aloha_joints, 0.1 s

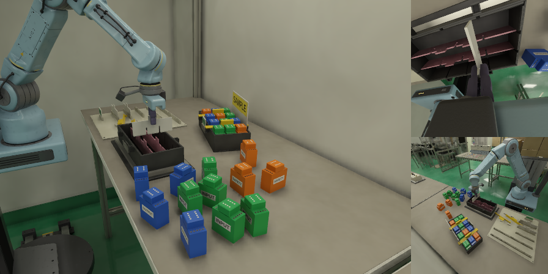R joints 43 32 0 98 -15 57 -56, 440 -355 141, 0 0 -100, -4 -100 0, 2. Torso joints 531. Base. Camera 166 -1209 441, 45 81 -38, 88 -48 1
[0.748, 0.566, -0.001, 1.719, -0.269, 1.001, -0.978, 0.03, 0.531, 0.000, 0.000, 0.000]

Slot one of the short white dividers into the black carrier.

[0.774, 0.597, 0.007, 1.706, -0.268, 0.979, -1.021, 0.00, 0.531, 0.000, 0.000, 0.000]
